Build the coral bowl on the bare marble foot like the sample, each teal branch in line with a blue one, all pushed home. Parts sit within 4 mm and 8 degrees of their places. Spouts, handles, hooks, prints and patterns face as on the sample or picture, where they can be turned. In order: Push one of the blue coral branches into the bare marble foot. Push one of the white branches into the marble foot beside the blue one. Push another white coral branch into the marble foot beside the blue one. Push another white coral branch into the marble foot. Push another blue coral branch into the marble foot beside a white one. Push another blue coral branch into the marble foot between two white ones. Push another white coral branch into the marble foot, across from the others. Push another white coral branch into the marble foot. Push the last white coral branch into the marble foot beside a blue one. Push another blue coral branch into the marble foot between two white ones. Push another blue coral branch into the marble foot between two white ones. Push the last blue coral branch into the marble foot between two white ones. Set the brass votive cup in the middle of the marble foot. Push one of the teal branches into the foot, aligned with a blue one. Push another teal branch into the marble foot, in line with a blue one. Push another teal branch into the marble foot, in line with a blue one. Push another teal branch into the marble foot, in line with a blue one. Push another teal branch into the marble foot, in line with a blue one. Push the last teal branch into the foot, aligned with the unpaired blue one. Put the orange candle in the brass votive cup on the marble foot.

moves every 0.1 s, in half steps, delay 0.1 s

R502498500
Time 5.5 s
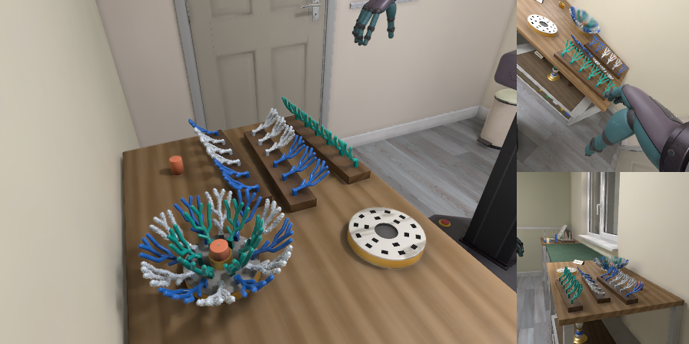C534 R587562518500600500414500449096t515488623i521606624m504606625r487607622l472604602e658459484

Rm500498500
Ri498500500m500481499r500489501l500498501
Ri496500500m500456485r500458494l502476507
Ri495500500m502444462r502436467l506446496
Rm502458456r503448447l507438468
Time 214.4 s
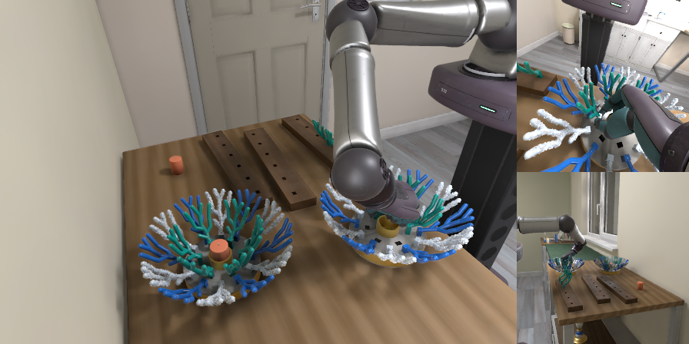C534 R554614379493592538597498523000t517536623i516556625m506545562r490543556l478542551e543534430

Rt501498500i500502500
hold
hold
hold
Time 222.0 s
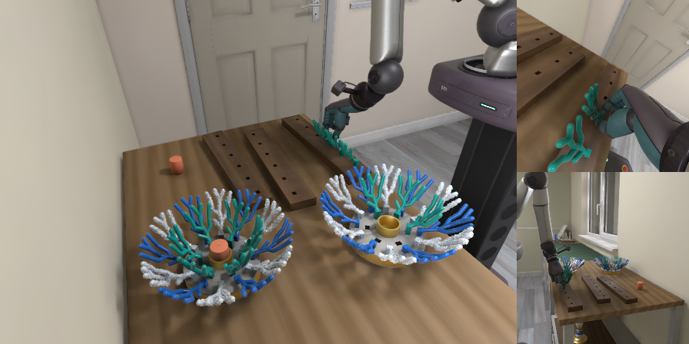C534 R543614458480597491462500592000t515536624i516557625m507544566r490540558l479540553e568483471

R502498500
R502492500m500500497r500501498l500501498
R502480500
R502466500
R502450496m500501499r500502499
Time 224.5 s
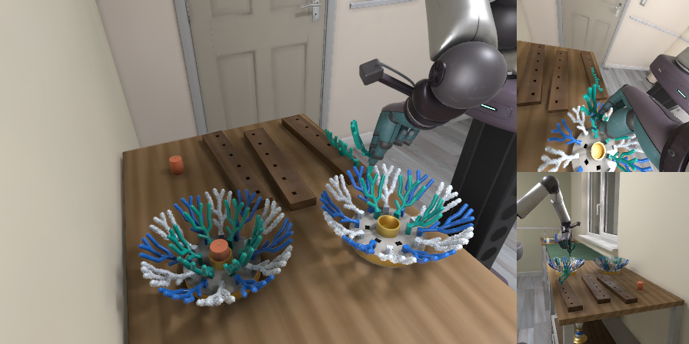C534 R547586380472595510525497597000t515536624i516557625m507545563r490543556l478541551e565486414

R503608466498504502500
R503590474
R504568482500502500500
R504544490500502500500
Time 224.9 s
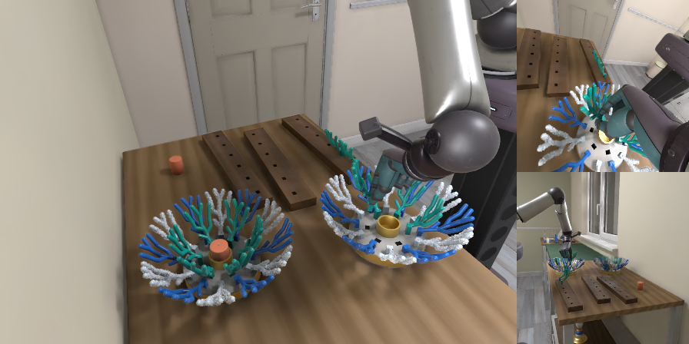C534 R548602374471595511528498596000t515536624i516557625m507545563r490543556l478541551e561498406

R502524496
hold
hold
hold
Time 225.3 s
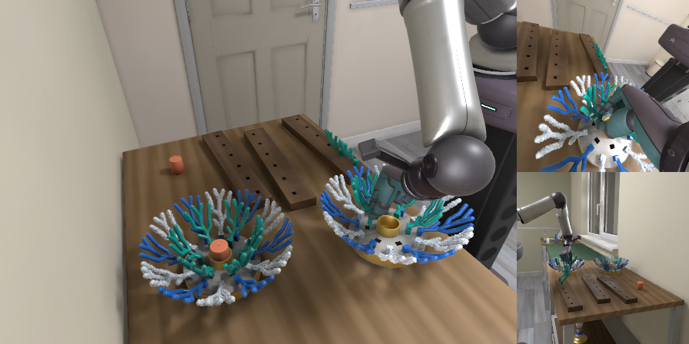C534 R548607373472595511529497596000t515536624i516557625m507545563r490543556l478541551e560500404

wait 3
R500496504
hold
hold
Rt502513496l500501500
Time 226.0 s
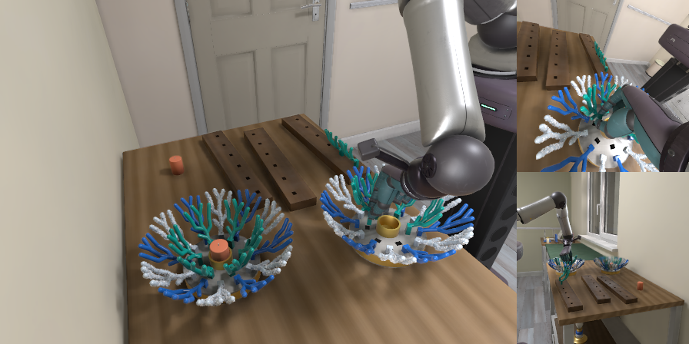C534 R548606373472595511529497596000t515536624i516557625m507545563r490543556l478541551e560500404

hold
hold
R500502502496500500500
R498506504494500500500
R498510504492500500500
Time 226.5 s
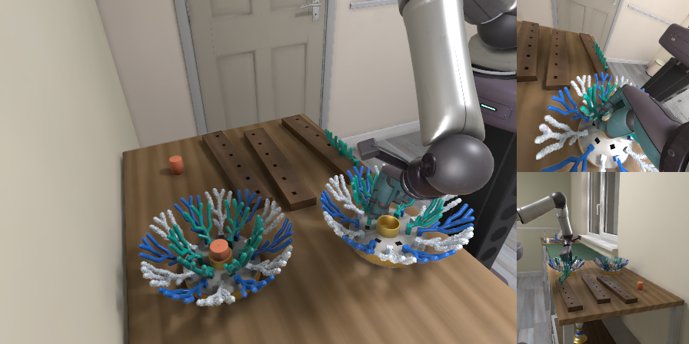C534 R547607373472595510529499596000t515536624i516557625m507545563r490543556l478542551e560500405

R498512504
R500514502
R500514502
R500512502498500500500
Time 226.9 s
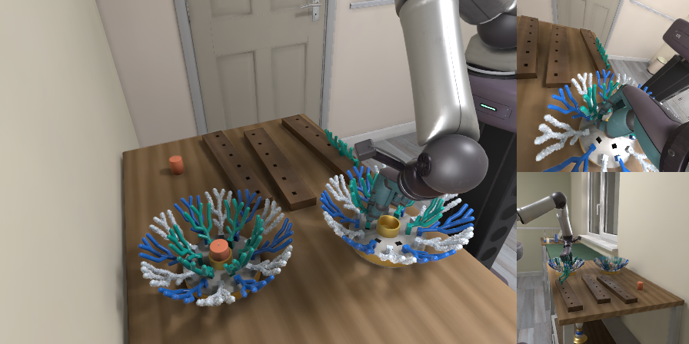C534 R547609373472596508529501596000t515536624i516557625m507545563r490543556l478542551e559501405

R500508502
hold
R502504502
hold
hold
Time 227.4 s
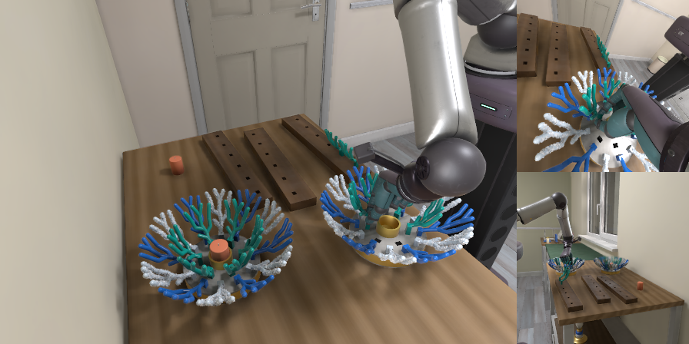C534 R547610373472596507529501596000t515536624i516557625m507545563r490543556l478542551e559501405

hold
R502506502t503516494i503485494
R502512502t503523491i504479491
R502520502t503524490i504478490
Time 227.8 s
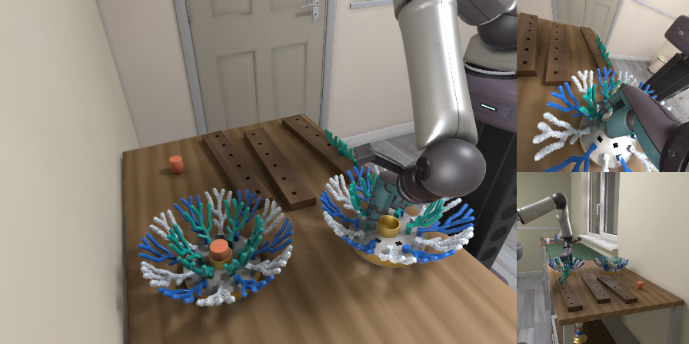C534 R547610373472596507529501596000t516536624i516557625m507545563r490543556l478542551e559501405

R502528502i504477490
R502534502
R500538502
R498536502
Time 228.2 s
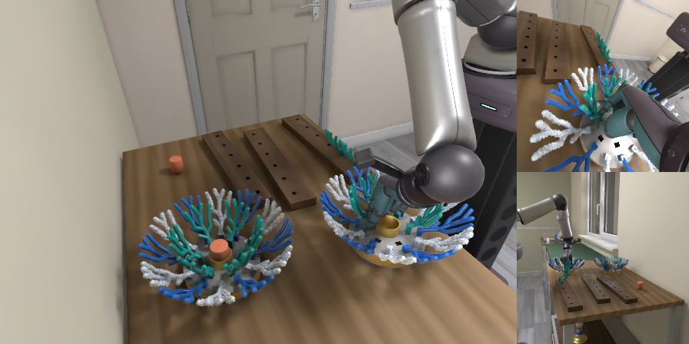C534 R547614373471596507529501596000t516537624i516557625m507545563r490543556l478542551e558504404

R498530502
R498530504
hold
hold
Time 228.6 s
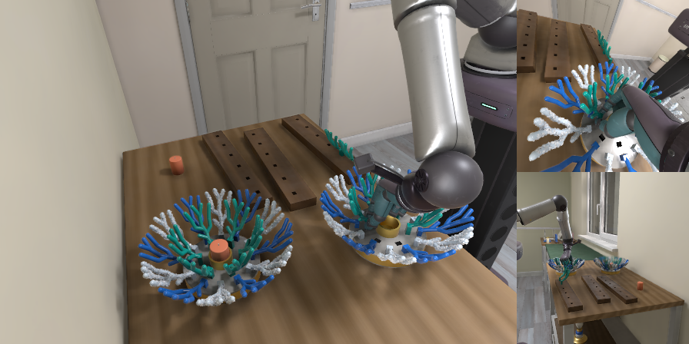C534 R547615373471595507529501596000t516537623i516557625m507545563r490543556l478542551e558505403

R500512502
R502498502t501517494i503482493
R504496502t500506498i501494498
Rt500499500i500501500
Rt500497500i499503500
